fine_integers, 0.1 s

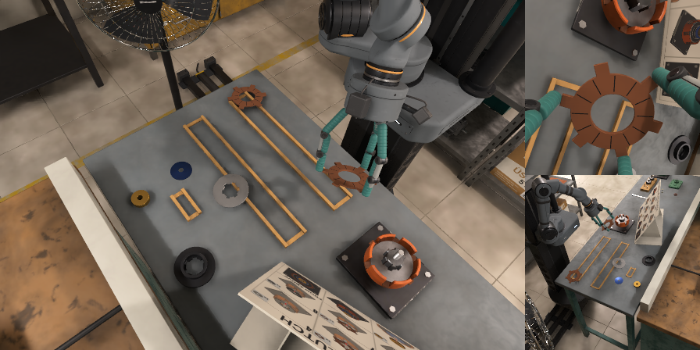R 397 165 140, 38 28 -88, 31 86 41, 110. Base. Camera 787 338 752, -34 -39 -85, -79 62 3
39732,16479,14008,5551,27149,5208,11020,0,0,0

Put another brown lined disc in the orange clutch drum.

40559,21538,13908,3834,27426,5522,10062,2,-6,-1
